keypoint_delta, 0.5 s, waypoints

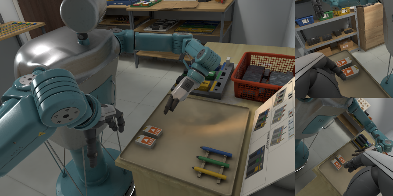R -132 365 389, -1 100 0, 33 1 95, 96, tips 15 -12 123, 21 106 124, 4 106 125. L 39 490 694, -42 88 23, 48 0 88, 28, tips 15 -17 124, 15 -77 125, 6 -43 74. Base. Camera 1317, -5 54 84, 100 9 0

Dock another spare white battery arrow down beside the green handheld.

R500500500500500500500500500t500500500i500500500 L436547367456458532451458524t500500500i500500500m500500500 B500500500
